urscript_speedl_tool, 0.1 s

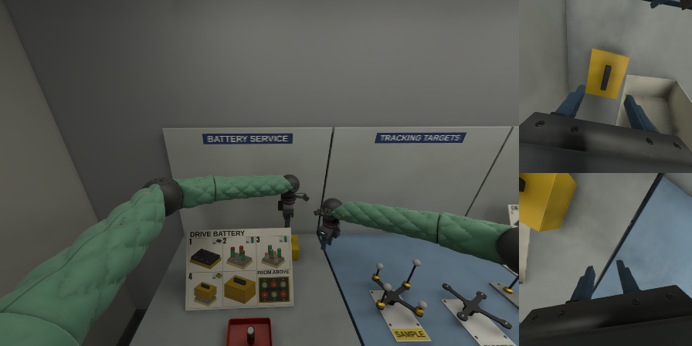R 315 682 685, 0 100 0, 76 0 65, 40. L 127 595 741, -1 100 0, -8 0 -100, 70. Base. Camera 788, 0 41 91, 100 0 0

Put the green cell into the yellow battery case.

halt
